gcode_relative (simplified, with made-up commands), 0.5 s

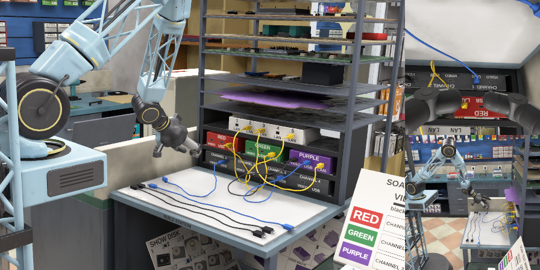R 717 166 135, 75 6 -66, -7 100 1, 23, tips 0 -24 158, 30 124 157, 0 22 160, -30 124 157. Base. Camera -443 -998 579, 71 67 -23, 69 -72 3

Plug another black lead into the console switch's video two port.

G91 G1 X-43.9 Y-90.7 Z15.0 A1.8 B7.5 C-16.8 S23.0
